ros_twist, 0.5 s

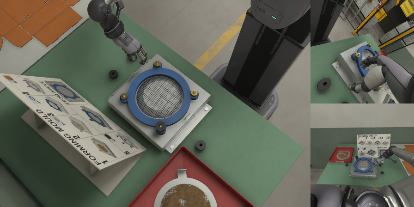R 426 -273 107, 1 0 -100, -13 99 0, 56, tips 13 5 105, 20 74 105, 5 74 105, -8 34 55. Base. Camera 768 176 991, -27 -29 -92, -68 74 -3

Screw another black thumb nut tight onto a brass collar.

twist: {linear: {x: -0.035, y: -0.065, z: -0.102}, angular: {x: -0.01, y: 0.00, z: -0.15}}
gripper: {position: 0.057}
thumb: {thumb_x: 0.000, thumb_y: 0.000, thumb_z: 0.000}
index: {index_x: 0.000, index_y: 0.000, index_z: 0.000}
middle: {middle_x: 0.000, middle_y: 0.000, middle_z: 0.000}
ring: {ring_x: 0.000, ring_y: 0.000, ring_z: 0.000}
cmd_vel: {linear: {x: 0.000, y: 0.000}, angular: {z: 0.000}}
